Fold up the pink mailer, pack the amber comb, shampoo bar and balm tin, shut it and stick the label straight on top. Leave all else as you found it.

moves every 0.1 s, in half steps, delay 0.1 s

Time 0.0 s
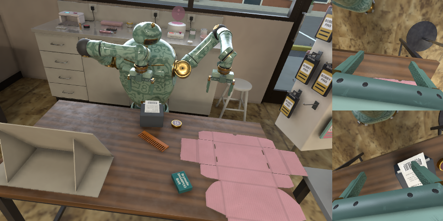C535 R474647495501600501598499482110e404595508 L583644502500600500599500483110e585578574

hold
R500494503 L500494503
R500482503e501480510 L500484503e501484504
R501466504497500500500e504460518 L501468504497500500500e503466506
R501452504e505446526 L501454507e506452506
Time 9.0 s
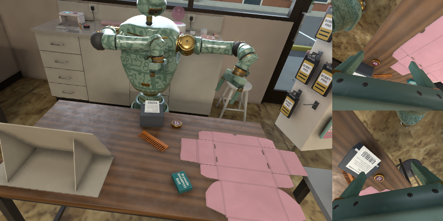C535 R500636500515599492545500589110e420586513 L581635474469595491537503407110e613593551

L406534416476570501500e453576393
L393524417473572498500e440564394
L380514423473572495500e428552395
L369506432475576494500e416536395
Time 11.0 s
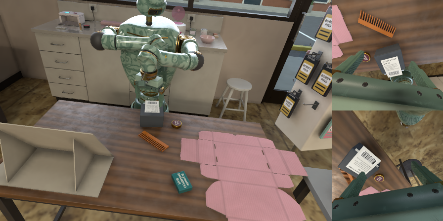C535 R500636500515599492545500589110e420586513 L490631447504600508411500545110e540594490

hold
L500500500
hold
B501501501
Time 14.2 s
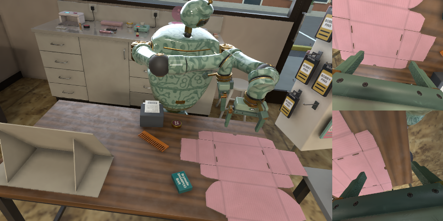C535 R579636463517599498513500599110e498586450 L587631410501600508401500513110e619594467

B512512513
B510511511
B508509509
B507506507
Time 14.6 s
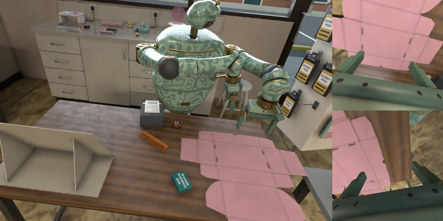C535 R588636461517599499510500600110e508586444 L598631409501600509400500510110e628594467

B505504505
B503503503
hold
hold
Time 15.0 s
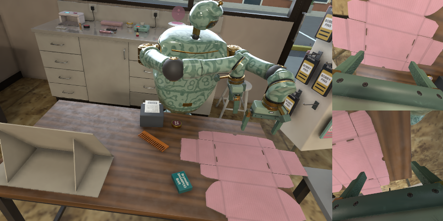C535 R591636460517599499508500600110e513586442 L602631408501600509400500509110e632594466

hold
hold
hold
R501502501500500500468 L501506501500500500479
R501518501 L507544499
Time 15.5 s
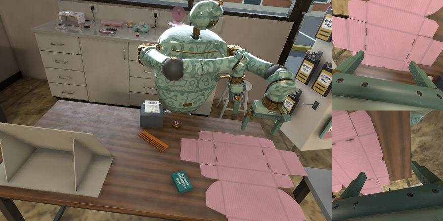C535 R591636460517599499508500600110e513586442 L602631408501600509400500509110e632594466

R503536500500500500460 L513582496500498500472
R506546500500500500468 L514586495
R506546500500500500460 L509560497
R506544503499500499468 L503528500
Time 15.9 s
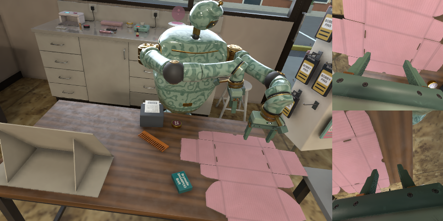C535 R592642460517599499508500600046e513590442 L604644407501600509400500508080e633603467

R504544502499500499481
R504536502
R503524500
R501510501
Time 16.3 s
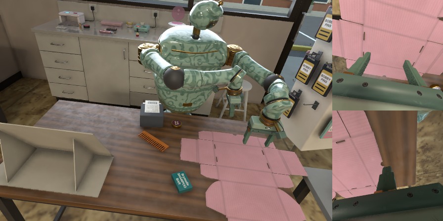C535 R593651460517598498509500600000e514596442 L604648407501600509400500508080e633606467

hold
R499500501
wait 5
R500498503 L500498503
hold
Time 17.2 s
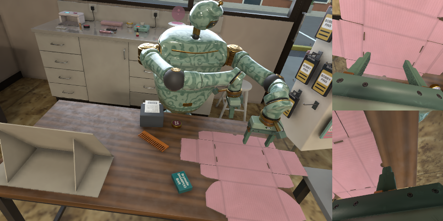C535 R593653460517598498508500600000e515597442 L604648407501600509400500508080e633606467

hold
R500498500
R503516497501500507500 L489522500503498500500
R509550495502500520500 L472562499506498500500
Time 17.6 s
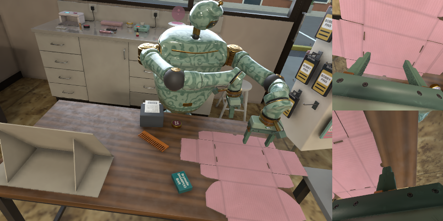C535 R593653461517598498508500600000e515597442 L604648407501600509400500508080e634606467

R513576493502500526500 L465592501507500499500
R511578495501500521500 L467596501506500500500
R506564497500500514500 L477582502503500500500
R500550500 L487564501
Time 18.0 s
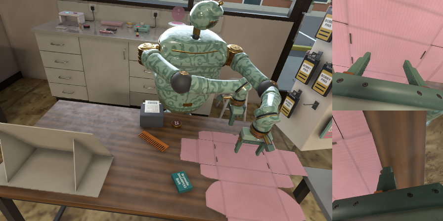C535 R596666459502600500508500600000e524603447 L599664407501599513400500507080e627615466

R500538500 L496550501500500500500
R500528500 L499538501
R499518501 L500522500
L501512501
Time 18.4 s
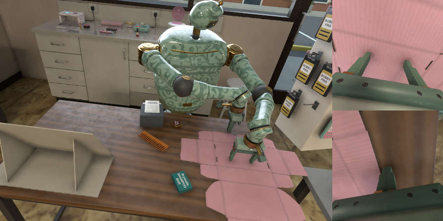C535 R596675459500600500508500600000e526608449 L597675407501599514400500507080e624621466

L501512501
R500504500
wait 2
R499502487 L501516501
R498502477 L500520500
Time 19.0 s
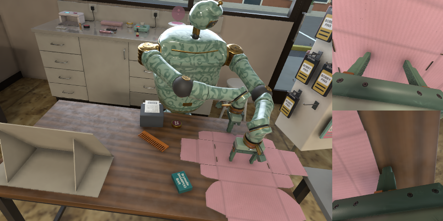C535 R596676459500600500508500600000e526609449 L597675407502599513400501507080e624621466

R497500467 L500522500
R498500469
R501500477 L501522501
R499498482
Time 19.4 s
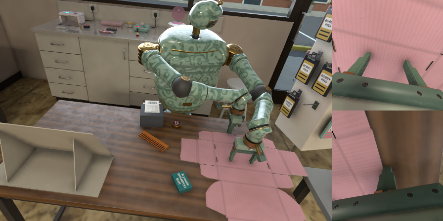C535 R595676456500600501508499600000e525609448 L597675407502599513400501507080e624621466

R500484483
R500470483
R500462480
R499462479
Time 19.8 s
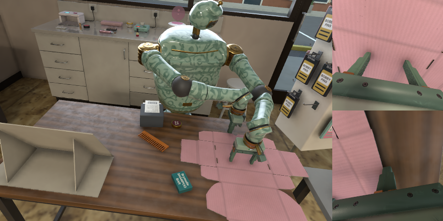C535 R595673454500600501508499600000e524608448 L597675407502599512400501507080e624621466

R499462476
R498466474
R499478479
R500490489
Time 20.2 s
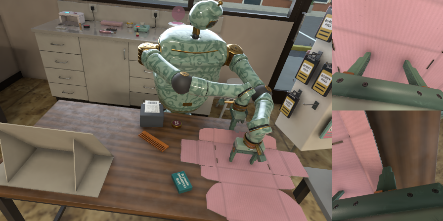C535 R595666452500600501508499600000e524603447 L597675407502599512400501507080e624621466

R501500507
R502506526
R505510537499500499500
R503514535496500496500
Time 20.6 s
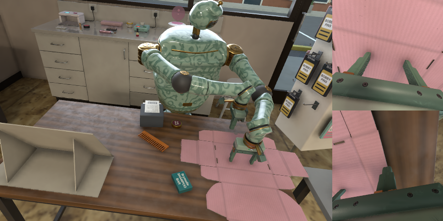C535 R595665453500600500508500600000e524603447 L597675407502599512400501507080e624621466

R501522524490500493500
R497530511486500488500
R496538504483498485500
R494538497482498484500
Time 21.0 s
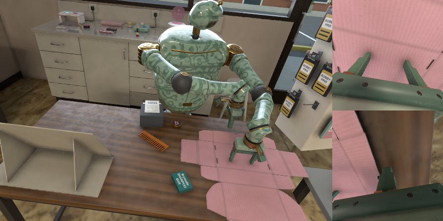C535 R595669459505600493509506599000e523604447 L597675407502599512400501507080e624621466

R497524489486498488500
R498510480492498491500
R499502476494498494500
R498500474494500494500
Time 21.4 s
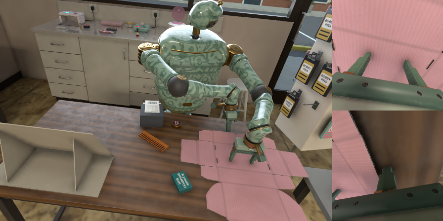C535 R594675457514598483508516598000e519607445 L597675407502599512400501507080e624621466

R499496479489498488500
R499492487482494478500e469510485
R499490490479492475500
R499486487481494477500
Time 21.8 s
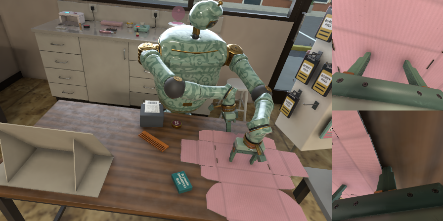C535 R594674454521595478508521597000e515608443 L597675407502599512400501507080e624621466

R499476479481496485500
R497466470483498494500
R495462460489500500500
R496466452493502501500
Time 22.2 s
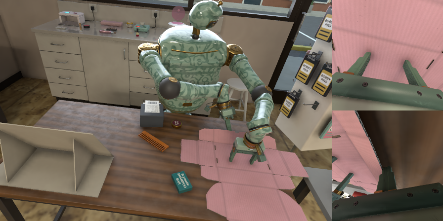C535 R594669451535587466507534594000e511607440 L597675407502599512400501507080e624621466

R496474446
R496482443501502501500
R496490443
R496496443503500500500
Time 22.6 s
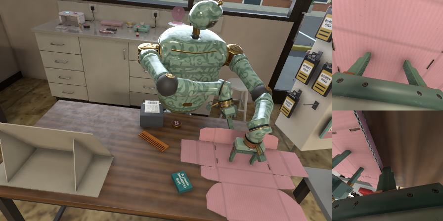C535 R593662443535587464508536593000e507603439 L597675407502599512400501507080e624621466

R496506443
R494516445
R496526449501502501500
R495530455
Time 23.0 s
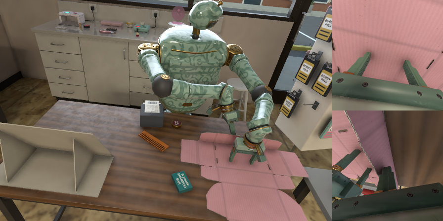C535 R592662433535587465508535594000e503605438 L597675407502599512400501507080e624621466

R498524472
hold
hold
hold
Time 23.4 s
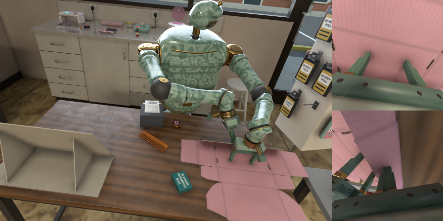C535 R592666427535587465508534594000e502608438 L597675407502599512400501507080e624621466

R502486523511502506500
R503468547521504510500
R504466551524506519500
R502474537522506526515
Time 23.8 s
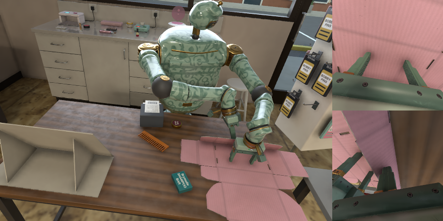C535 R592663432532590471508528596000e504604438 L597675407502599512400501507080e624621466

R499476531522506529500
R492472527523506527540
R488472522523504525527
R485476517523502522534
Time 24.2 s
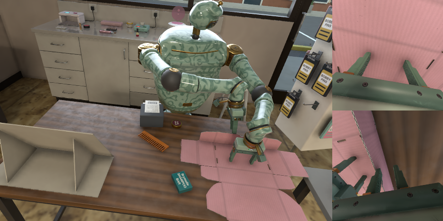C535 R592657439513598485509514599040e513597441 L597675407502599512400501507080e624621466

R490488512521500516500
R496504504514500512500 L500514506
R499536501507500507500 L501476507
R499562499503500503496 L501430507
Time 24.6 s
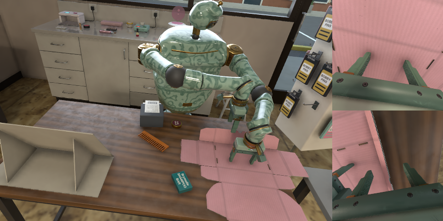C535 R589654442501600499508501600074e517595443 L597675407502599512400501507080e624621466

R499572499 L500390503
R499564499499500499476 L497388503
R499540493 L500428503
R499516484500500500477 L501474501
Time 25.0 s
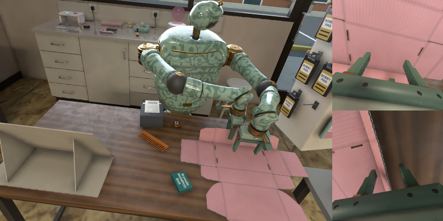C535 R589668441500600500508500600046e518603443 L597657407501599513400500507080e627611465

R499504482
R498502483500500500476
R498502483
R499506484
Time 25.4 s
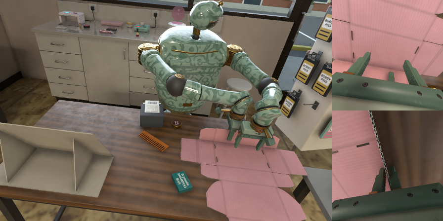C535 R589669438500600500508500600002e518605444 L597654407501599514400500507080e627609465

R497506489
R496506498
R480506522500498500500
R463506549500496500500
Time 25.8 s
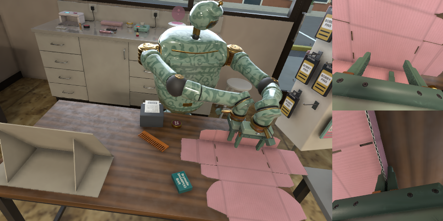C535 R589670436500600500508500600002e518605444 L597654407501599514400500507080e627609465

R456506564501496499500
R457506565501496499500
R466506554503496500500
R474506539504496499532
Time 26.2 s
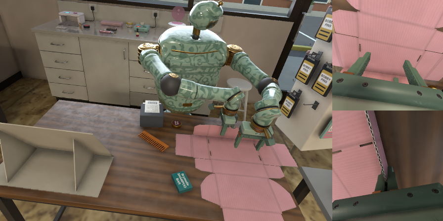C535 R581670447500600499505501600003e511603440 L597654407501599514400500507080e627609465

R485506522
hold
hold
R500492503500500500508
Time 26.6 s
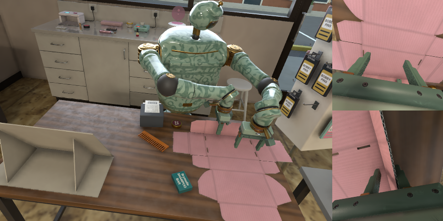C535 R578670452500600500503500600035e508603439 L597654407501599514400500507080e627609465

R499462501
R500430500500500500507
R500412500
R493414496497496500507 L496500504500496500500
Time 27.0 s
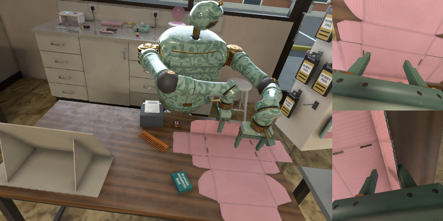C535 R578663452500600500503500600050e508598439 L597654407501599514400500507080e627609465

R464438465493476498500 L480504514499476499500
R434462433487454495506 L464508523496454496497
R414474413482444492500 L454508530496442496500
R413476412480442494506 L453504531494440497500
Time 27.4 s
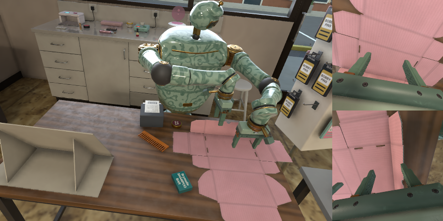C535 R571650445503600495487505599063e499590437 L593655410500599512400501490077e629609465

R416478412479442495500 L454490533494440497500
R417484413480440494507 L454472533497440497497
R416498414480442494500 L454458533497440497500
R416514414480442494506 L455452531497442497500
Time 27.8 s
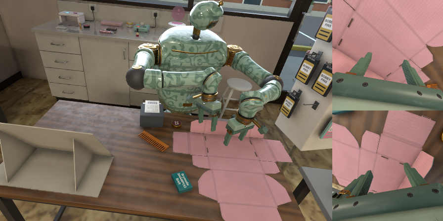C535 R553645426513598483448521583076e474596435 L584654416498600508414502449074e632606466

R420526416480442494500 L465458525497454497500
R420532416480444494505 L476468518499468499500
R420534416480444494500 L487484510499482499500
R421534420480446494503
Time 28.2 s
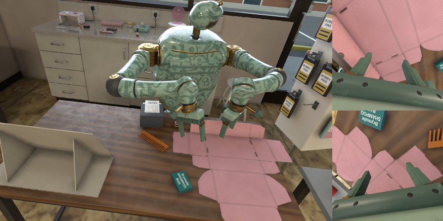C535 R536650408526594477422534552087e454610440 L576645421498600504436502423074e631597466

R438526438485456495500
R456518456489468497500
R479508478493482498500
hold
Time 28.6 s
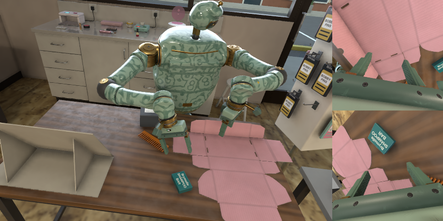C535 R522655394537590477411541521090e444618447 L576645421499600504438502422074e631596466

hold
R501498501
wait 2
B498499505
B493496518
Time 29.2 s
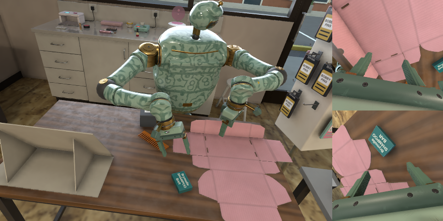C535 R521656393537590477411542518090e443618447 L576645421499600504438502422074e631596466

B486492537
B480489552
B477488559
B478488556
